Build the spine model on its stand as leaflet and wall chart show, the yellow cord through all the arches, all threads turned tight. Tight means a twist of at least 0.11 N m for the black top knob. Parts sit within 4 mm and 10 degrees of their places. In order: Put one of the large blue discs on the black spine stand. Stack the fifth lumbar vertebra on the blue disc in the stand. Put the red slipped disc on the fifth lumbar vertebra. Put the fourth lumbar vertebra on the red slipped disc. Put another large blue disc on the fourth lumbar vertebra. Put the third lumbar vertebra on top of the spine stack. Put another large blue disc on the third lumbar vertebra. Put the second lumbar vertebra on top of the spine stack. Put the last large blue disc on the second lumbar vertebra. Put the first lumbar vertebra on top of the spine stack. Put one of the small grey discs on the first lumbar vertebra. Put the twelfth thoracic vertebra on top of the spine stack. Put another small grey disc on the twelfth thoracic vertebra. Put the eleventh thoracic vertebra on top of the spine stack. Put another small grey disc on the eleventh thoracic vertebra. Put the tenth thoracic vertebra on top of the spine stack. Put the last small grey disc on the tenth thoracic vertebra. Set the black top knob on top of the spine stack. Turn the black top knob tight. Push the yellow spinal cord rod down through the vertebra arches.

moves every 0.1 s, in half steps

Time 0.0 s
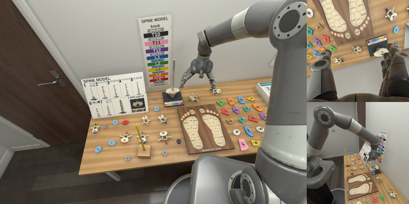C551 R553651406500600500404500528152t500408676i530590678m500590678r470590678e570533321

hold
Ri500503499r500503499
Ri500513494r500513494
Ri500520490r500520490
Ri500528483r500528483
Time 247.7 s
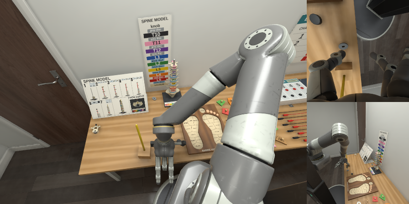C551 R498694312499599487496487401072t500451675i530624657m500546678r470624657e568557336

hold
R502508500498498500500
R502520500
R502532500500496500500
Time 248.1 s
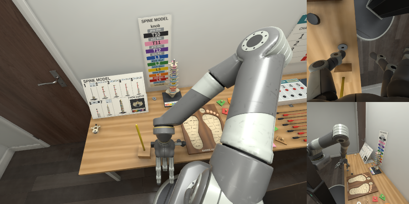C551 R499697312499599486497486401072t500451675i530624657m500546678r470624657e568558337

R500540500
R500538500e493534517
R500530500e498530512
R500520502e499518508
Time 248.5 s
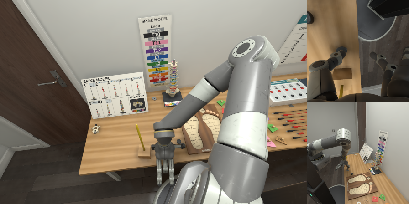C551 R499705312499599486498486401072t500451675i530624657m500546678r470624657e566566340

R500512502e497512505
R501504506500498500500e498504500
R502504514e500500498
R505504530t500499501e503496495
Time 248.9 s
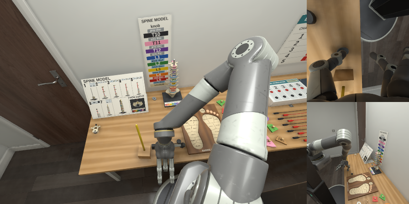C551 R499706314500599486499486401070t500453675i530624657m500546678r470624657e566566341

R507502543e507494495
R508502553t500496502e509496495
R508504555e509498495
R511504557t500495501e507498495
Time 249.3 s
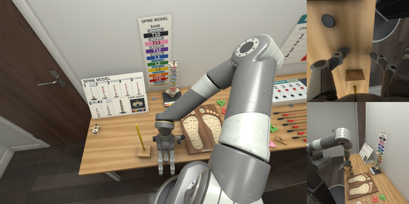C551 R500706324500599486499486401069t500455676i530624657m500546678r470624657e567564339

R511504557t500494501e508500497
R509504557t500493501e508504497
R509504557e506508499
R509504557t500493501e504510501
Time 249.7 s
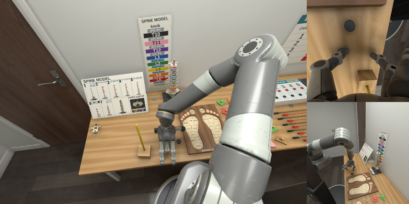C551 R502705336500599487499487401070t500453676i530624657m500546678r470624657e569564338

R509504557t500493500e504510501
R508506553e504512501
R508506549e501514504
R506504538e501512504
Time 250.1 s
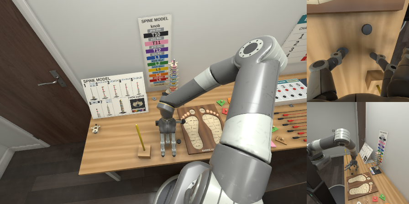C551 R504705349500599487499487401072t500451676i530624657m500546678r470624657e569565338

R506504523e502510502
hold
R501504504
hold
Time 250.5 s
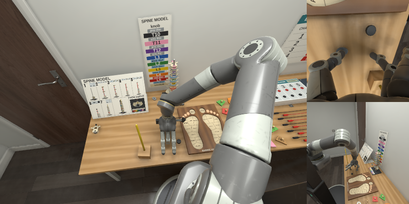C551 R505705351500599487499487401074t500449676i530624657m500546678r470624657e570566338

hold
Rt500497501
Rt500498501
R502502500t500502498m500496494
R502490500t500509490m500488482
R500472502498504498500t500512486m500489483
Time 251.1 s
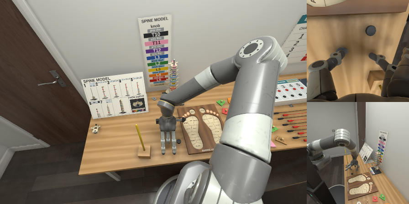C551 R505705351500599486499486401065t500452674i530624657m500540671r470624657e570565338

R498450502500514500500t500513484m500491489
R499440504502526500500t500511489m500497497e518460473
R500452510504546499500t500506497m500499499e521472477
R500474516504566499500t500497505i500498502m500496498r500498502e510478484
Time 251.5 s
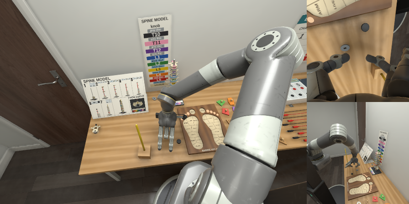C551 R505694352498599489478489403042t500467658i530624657m500532660r470624657e573557333

R499488518506580497500t500494504i500501500m500499499r500501500e470450490
R497492521505588495500t500499498m500499500e424424495
R497492521505588495500t500503496e410426495
R497492523505584495500t500501498i500499501m500498500r500499501
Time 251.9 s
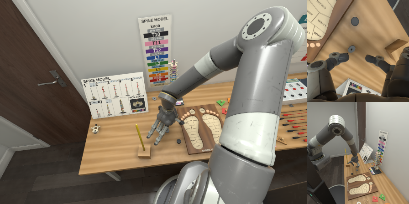C551 R504692357495600495424494436042t500465659i530624657m500530660r470624657e560544332

R501500520503576495500t500500499i500500499m500500501r500500499
R502512516503564495500t500502499
R500534510501544496500i500502498m500501500r500502498
R497552505502526498500i500503497r500503497
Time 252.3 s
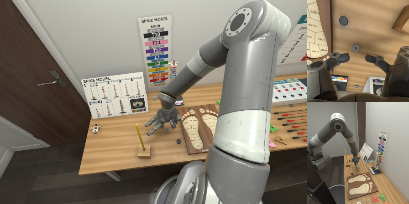C551 R504695360498600499402498479041t500466658i530621661m500530660r470621661e552543334

R500550502t500501500i500503497r500503497
R500534500500502500500i500505496r500505496
R500516498r500503497
R500504500i500505496
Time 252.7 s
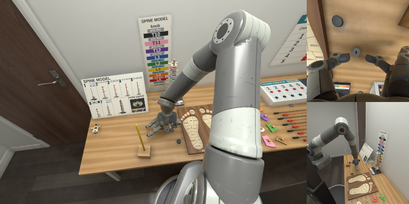C551 R504703360498600499401498484040t500467658i530621660m500530660r470621660e548548338

Rr500504496
Ri500501499
R500502500r500505496e504504501
R501512506r500505496e503514508
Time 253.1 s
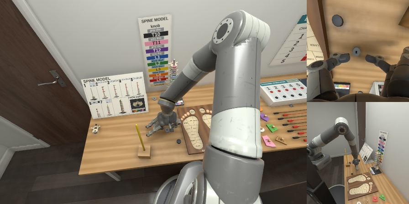C551 R504703361498600499401498484040t500467658i530625657m500530660r470621660e549548338

R502526512e498524514
R502540512r500501499e493534519
R501546508r500501499e489538520
R501536504e490530516
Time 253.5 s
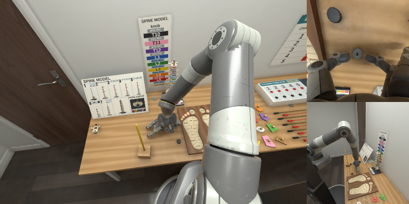C551 R504711363498600499401498484040t500467658i530625657m500530660r470623658e548555342

R500524502502498500500e491518509
hold
R500502498
hold
